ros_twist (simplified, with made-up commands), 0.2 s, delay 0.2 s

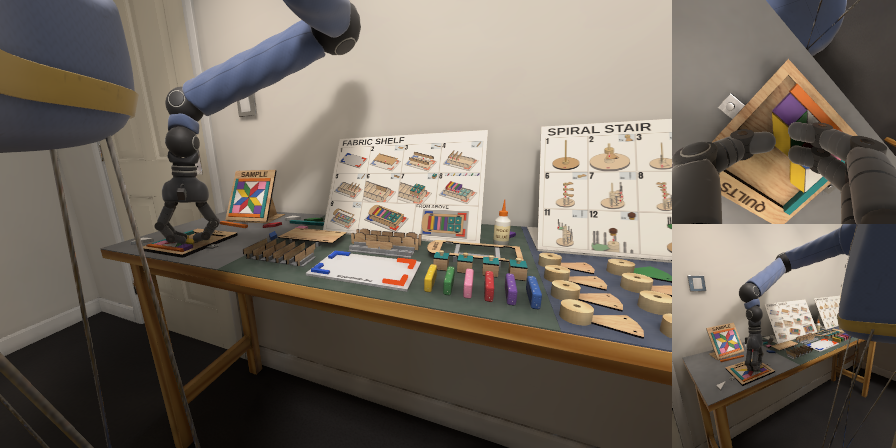R 549 12 15, -3 10 -99, -28 95 11, 14, tips 0 -21 159, 15 14 160, -15 16 160. Camera -227 -426 254, 96 4 -26, 2 -100 -5

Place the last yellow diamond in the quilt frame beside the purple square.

twist: {linear: {x: -0.007, y: -0.042, z: 0.035}, angular: {x: 0.00, y: -0.01, z: -0.11}}
gripper: {position: 0.022}
thumb: {thumb_x: 0.000, thumb_y: -0.018, thumb_z: 0.001}
index: {index_x: 0.000, index_y: 0.020, index_z: 0.001}
middle: {middle_x: 0.000, middle_y: 0.020, middle_z: 0.000}
